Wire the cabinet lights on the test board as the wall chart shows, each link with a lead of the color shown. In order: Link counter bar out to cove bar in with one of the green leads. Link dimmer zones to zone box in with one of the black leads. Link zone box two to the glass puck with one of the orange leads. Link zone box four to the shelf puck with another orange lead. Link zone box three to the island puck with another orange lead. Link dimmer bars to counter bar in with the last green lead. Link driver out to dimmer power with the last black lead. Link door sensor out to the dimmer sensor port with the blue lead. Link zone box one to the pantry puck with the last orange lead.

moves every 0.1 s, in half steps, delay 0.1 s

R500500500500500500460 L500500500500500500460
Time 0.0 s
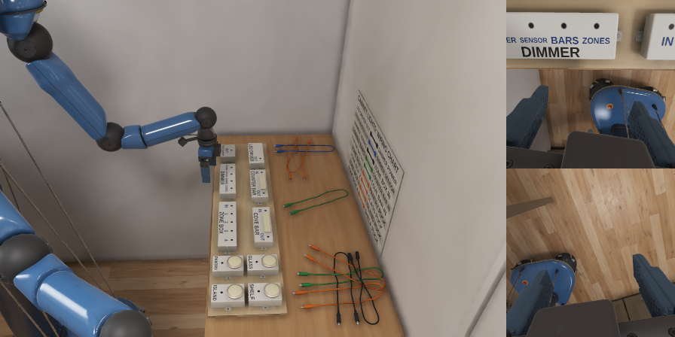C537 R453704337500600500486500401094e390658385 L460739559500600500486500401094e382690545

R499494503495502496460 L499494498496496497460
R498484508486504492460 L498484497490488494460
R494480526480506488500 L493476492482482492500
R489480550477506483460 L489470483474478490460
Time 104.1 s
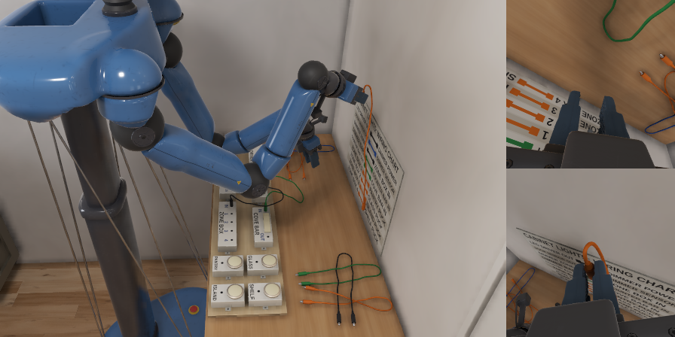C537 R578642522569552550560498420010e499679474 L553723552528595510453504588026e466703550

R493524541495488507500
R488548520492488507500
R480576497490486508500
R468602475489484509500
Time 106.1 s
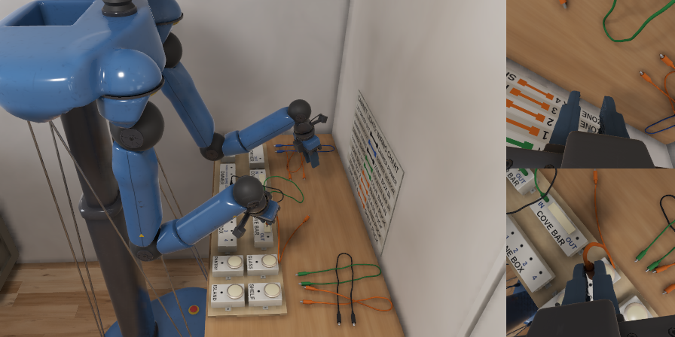C537 R509716471524585547589500455010e428709445 L553722552528595510453504588026e466703550

R508542507497500499500
R518528513
hold
R502500499
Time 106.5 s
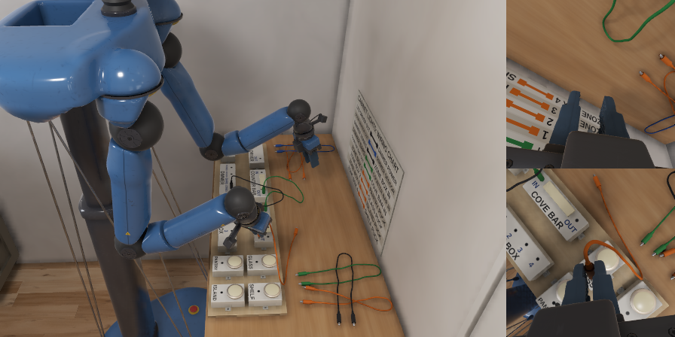C537 R506723469523587544588500453010e421708445 L553722553528595510453504588026e466703550

hold
hold
hold
L500502496503486498500
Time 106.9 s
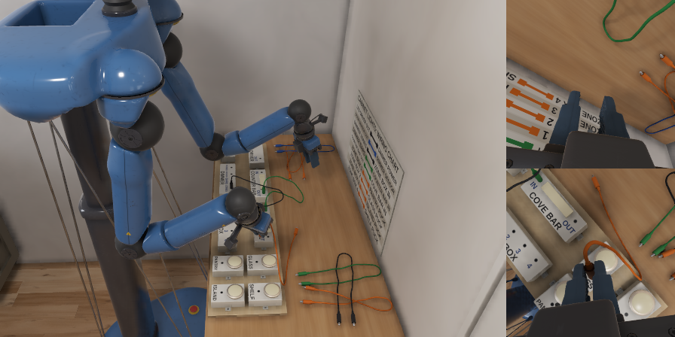C537 R506723468524587544588500453010e421708445 L553722552528595510453504588026e466703550

L497506486507470496500
R500500500 L487518459510458497500
L478530432511452496500
L476540411511458496500
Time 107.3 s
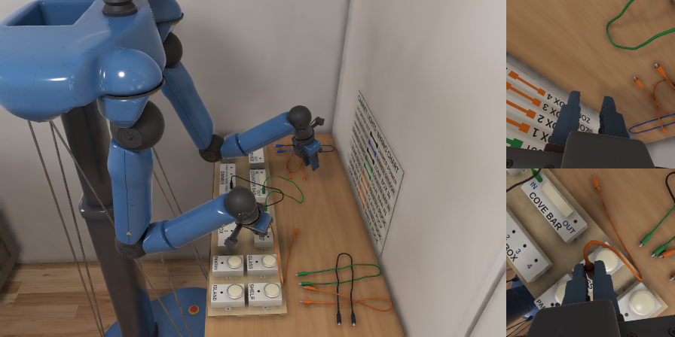C537 R506723469524587544588500453010e421708445 L552725548527594520436501577026e465704547

L474546400510466497500
L474550400511470499500
L470554405513474499500
L462560411515474498500
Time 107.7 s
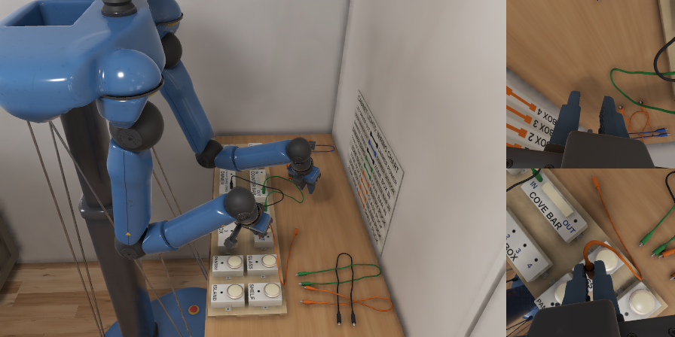C537 R506723468524587544588500453010e421708445 L547735527521591536417497556026e465703538

L459564418516474496500
L464568431519474489500
L473570447520474487500
L483558470516480484500
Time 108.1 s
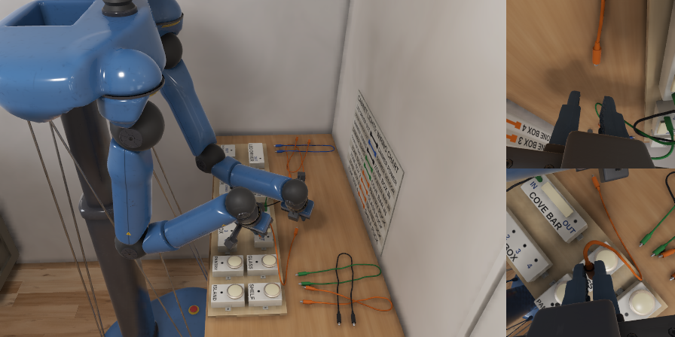C537 R506723468524587544588500453010e421708445 L539749509516584552408494538026e466700527

L495540491513486486500
L498522501507492492500
hold
R501498502502500499500
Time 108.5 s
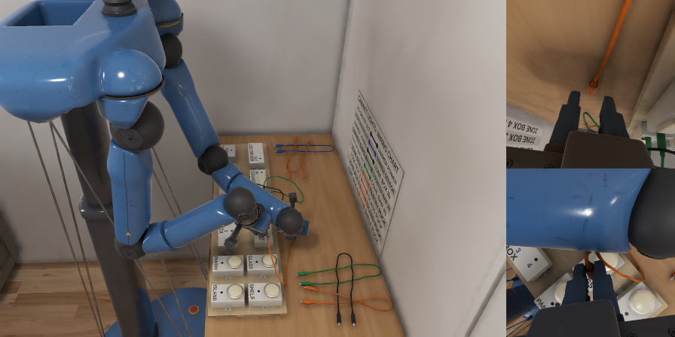C537 R506724468523587544588500453010e421708445 L537758505517576563403500526026e468696521

hold
hold
L501510506
L502520512498500501500
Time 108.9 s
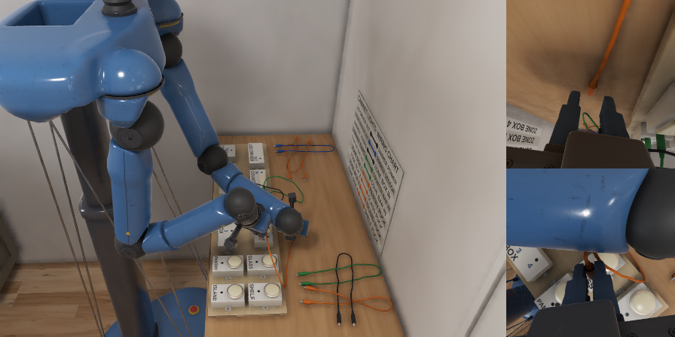C537 R506724468523587544588500453010e421708445 L536758506517576562403500526026e468697521

L503524517
L504522516
L502514512
L501508506
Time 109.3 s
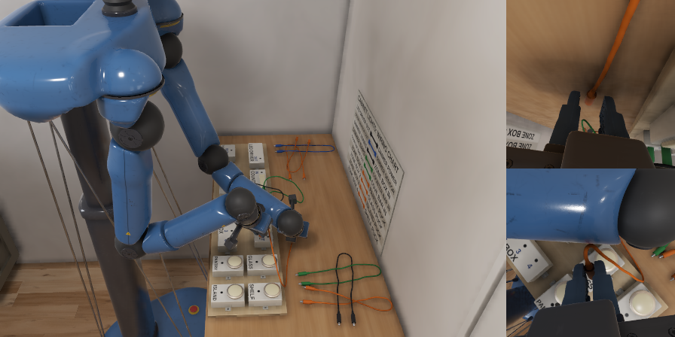C537 R506723468524587544588500453010e421708445 L537763509516577562403500526026e469697522

L502504503
L501502502500500500475
hold
hold
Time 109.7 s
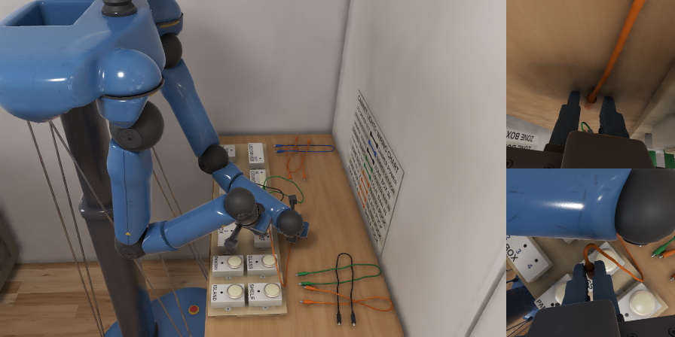C537 R506723468524586544588500453010e421708445 L537764510517577562403500526026e469697523

hold
hold
hold
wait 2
R502484499509504500500 L503482501489488497500
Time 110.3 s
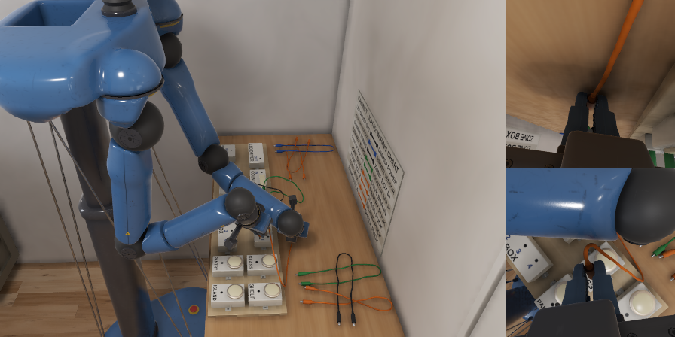C537 R506723468524586544588500453010e421708445 L537764510517577562403500526011e469697523

R505468497519510501500 L504458503477478492500
R511454496530514500500 L505436502465470487500
R520444496537516497500 L504422503455466484500
R536436494537520493500 L506410503445468483500
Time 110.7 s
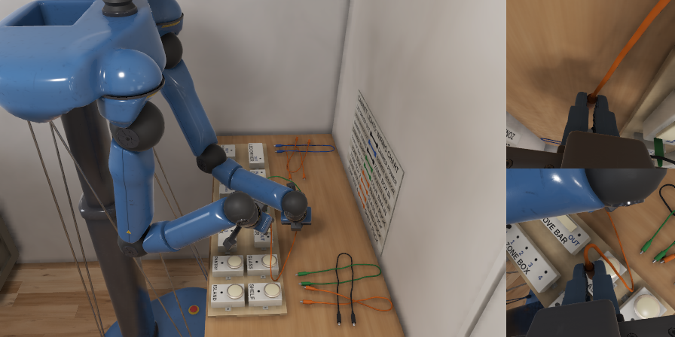C537 R508716468528578557584508447010e422709447 L538754510513587547401511507011e466700528

R550432495535522490500 L506406503441472480500
R562438493529528486500 L500404504439476477500
R570448491524534485500 L490402510437482478500
R575464490516542484500 L470398517436486480500
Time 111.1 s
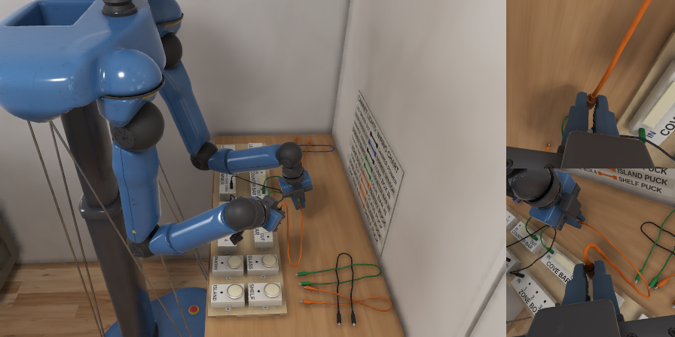C537 R520702466546559566574516434010e428709448 L539733511523597507405524479011e460705538

R576482492507548484500 L453394522435488481500
R563500495497548481500 L442398523432488485500
R546514497487542480500 L442406523433488487500
R516536500485532485500 L452424520432484490500
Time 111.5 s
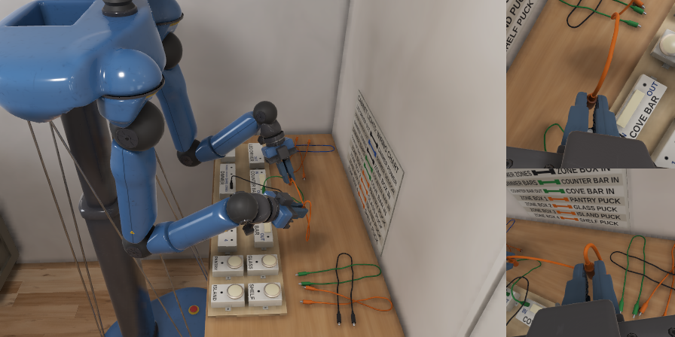C537 R535699465572550548550511414010e425709447 L528710516537585463411520459011e447709549

R486558503489522492500 L463446516434480496500
R463572504495514498500 L469484510443474500500
R450574505497508502500 L469524506455470502500
R442572507497504504500 L455562497474474503500
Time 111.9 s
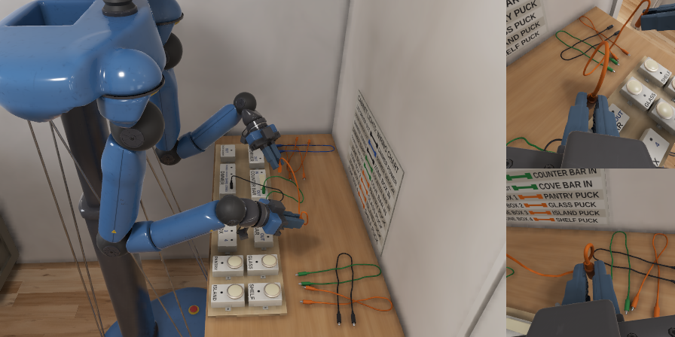C537 R532712466581549533536503407010e410706444 L520703519548561437421500439011e427710552

R439568509498502505500 L438586491492480502500
R439568509498500505500 L425592484502488503500
R438566507497498506500 L418586484505494504500
R439566506497498506500 L416584485505498504500
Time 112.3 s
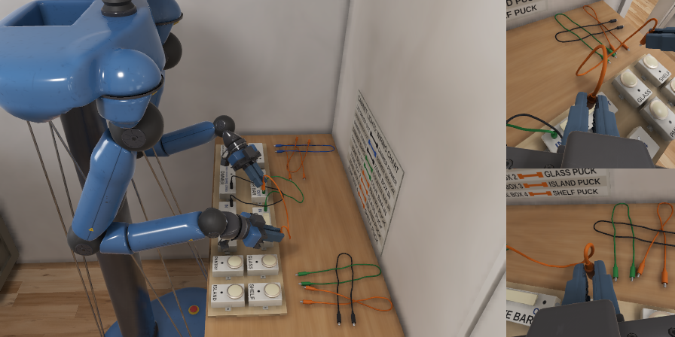C537 R518727467579552531535503406011e394699440 L506721516555558440429494430011e398703552

R442566507497498506500 L415584488506500503500
R450562505496496505500 L422582491510504501500
R460556502495496503500 L433578494510506501500
R473544501497498502500 L451564495508506498500
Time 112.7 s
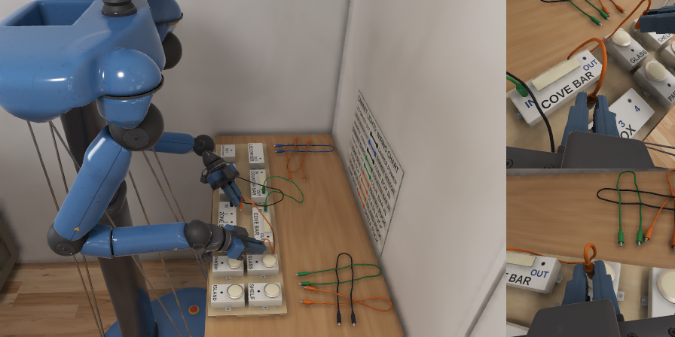C537 R506741468576556532537501407011e385693434 L488739514553563443429497430011e380692562

R485532502497498502500 L469546497505506497500
R494518501 L486526499
R497504499
R499500498
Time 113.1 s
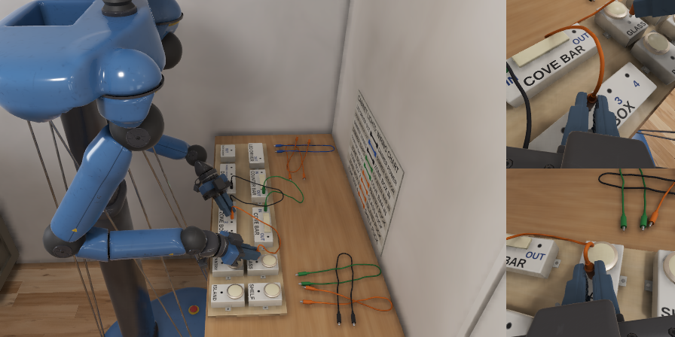C537 R503747468575558531538500408010e384692431 L482748513552564443426500432011e378689570

hold
hold
hold
hold
hold
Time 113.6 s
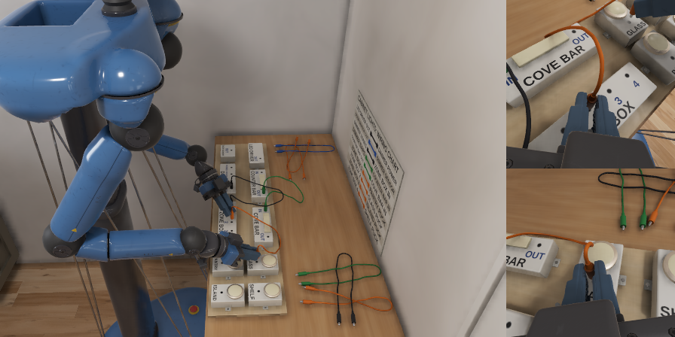C537 R503747468575558531538500408011e384691432 L482748513552564443426500432011e378689570

L502498499
hold
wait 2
R497506499 L497504499502500499500
R497510499 L496510500
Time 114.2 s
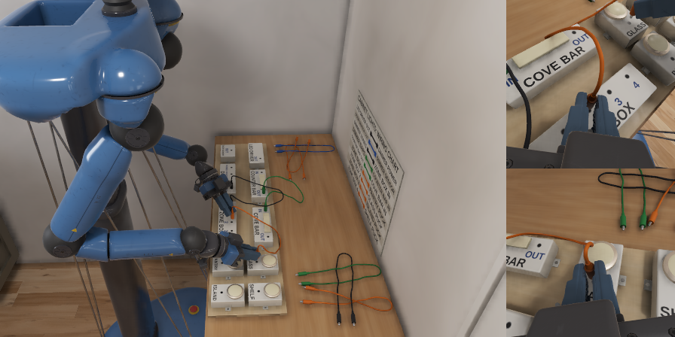C537 R503747468575558531538500408011e384691432 L482748513552564443426500432011e378689570

R497512499 L496512500
R500514500 L498512501501500502500
R497516499 L498516501
R496516497499500503500 L497520502501502502500
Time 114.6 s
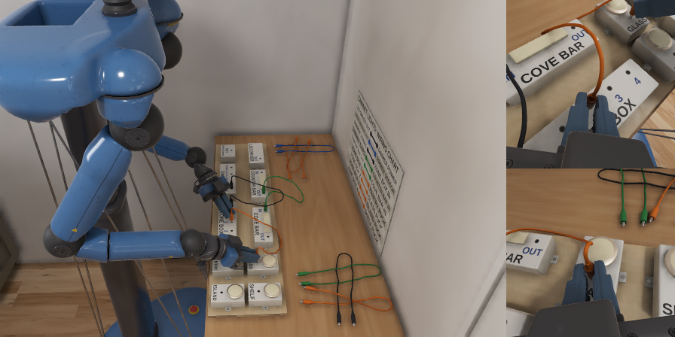C537 R503750468575558531538500408010e384692432 L481750513552564444426500432011e379689571

R495524498 L495524503504502503500
R495528498498500505500 L495528503
R495526498 L495526503
L495518503504502507500
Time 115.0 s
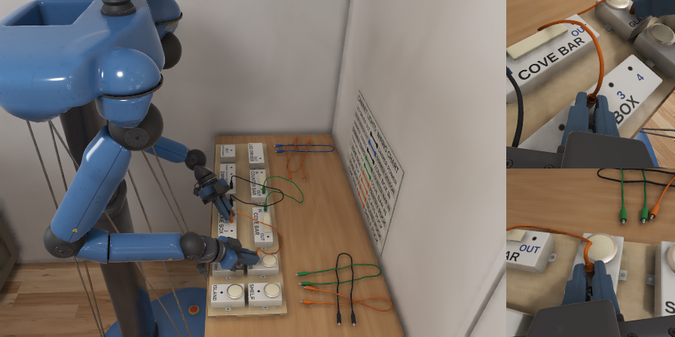C537 R502752468576557531538500408011e385692432 L481752513553564443426501433011e379690571

hold
hold
R497508499498500505500 L498508501502500503500
R500498500499500503500 L500500500
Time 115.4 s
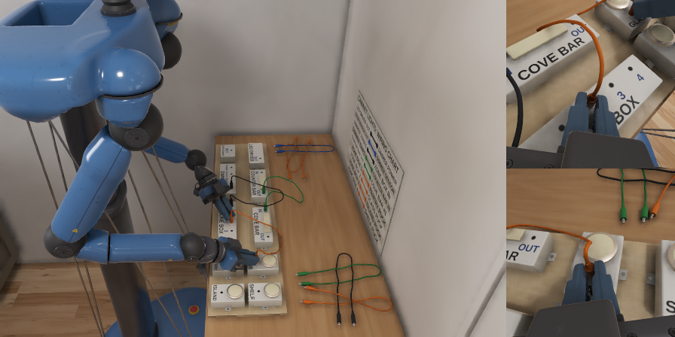C537 R502752468576556531538500408011e385692432 L481752513552564443426501433011e379690570

L500498500
R500496500 L500498500500500500500
hold
hold
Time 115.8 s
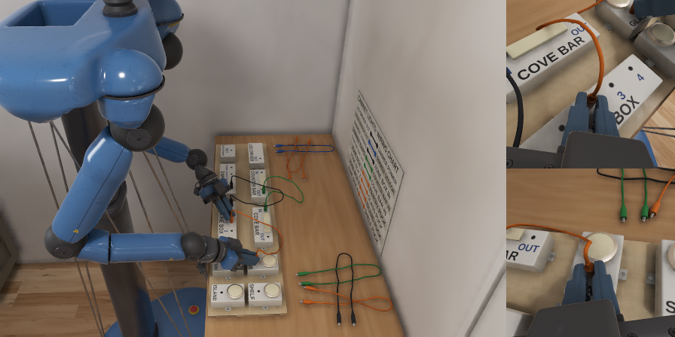C537 R503752468576558531538500408011e385692431 L481752513551565444426500433011e379690571

hold
R500500500500500500500
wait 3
R500500500500500500510 L500498500500500500510
R500500500500500500509 L500498500500500500509
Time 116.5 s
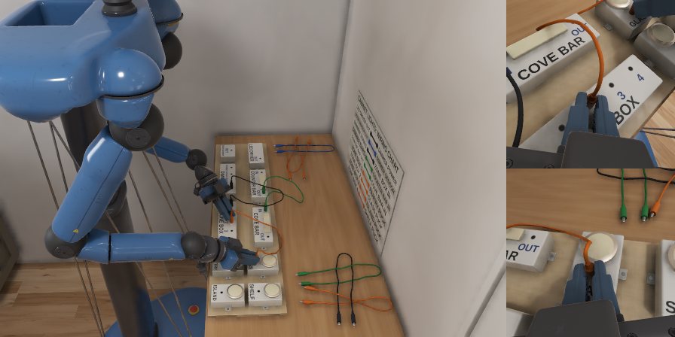C537 R503752468575558531538500408011e385692431 L481752513551565444426500433011e379690571

hold
hold
hold
hold
